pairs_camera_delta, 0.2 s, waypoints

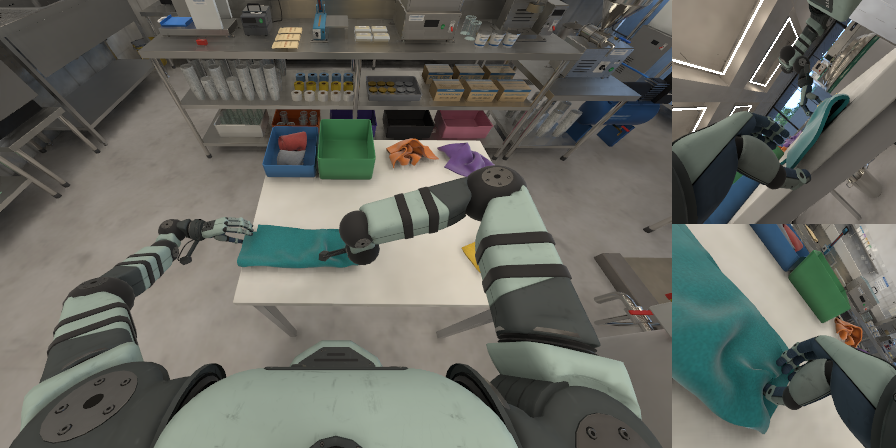R 47 68 667, -1 56 83, 6 -83 56, 28, tips 13 19 104, 18 61 105, 3 59 105, -10 56 102. L -281 40 692, 77 31 56, -64 47 61, 51, tips 12 -8 105, 18 -71 105, 3 -71 105, -10 -72 102. Base. Head 0 56. Camera 1410, 0 -56 -83

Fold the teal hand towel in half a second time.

R: position x=+0 y=+1 z=+1 rotation rx=-0.2 ry=-0.1 rz=+0.0 grip=+1 thumb thumb_x=+0 thumb_y=+1 thumb_z=+0 index index_x=+0 index_y=+1 index_z=+0 middle middle_x=+0 middle_y=+0 middle_z=+0 ring ring_x=+0 ring_y=+1 ring_z=+0 | L: position x=+6 y=+0 z=-1 rotation rx=-0.1 ry=+0.3 rz=+0.3 grip=+1 thumb thumb_x=+0 thumb_y=+0 thumb_z=+0 index index_x=+0 index_y=+0 index_z=+0 middle middle_x=+0 middle_y=+0 middle_z=+0 ring ring_x=+0 ring_y=+0 ring_z=+0 | base forward=+0 left=+0 turn_left=+0.0
